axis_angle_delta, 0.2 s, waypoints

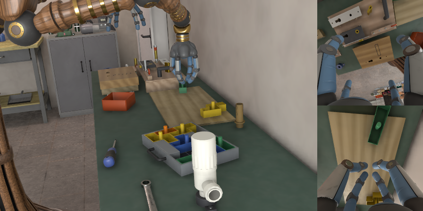R 763 -279 98, -1 0 -100, 40 -92 0, 26, tips 0 -23 178, 23 0 178, 0 23 179, -22 0 179. L 747 171 325, 0 0 -100, 0 -100 0, 195, tips 0 110 179, 110 0 179, 0 -110 179, -110 0 179. Base. Camera -315 -1627 551, 53 78 -31, 81 -58 -8

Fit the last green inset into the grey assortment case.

right position: 2.9 4.6 0.0; rotation: -0.12 -0.38 -0.92 1.1; gripper: 2.6; thumb: 0.0 -0.1 0.0; index: 0.0 0.0 0.0; middle: 0.0 0.1 0.0; ring: 0.0 0.0 0.0
left position: 0.0 0.0 0.0; rotation: -0.11 -0.99 0.06 0.1
base: 0.0 0.0 0.0
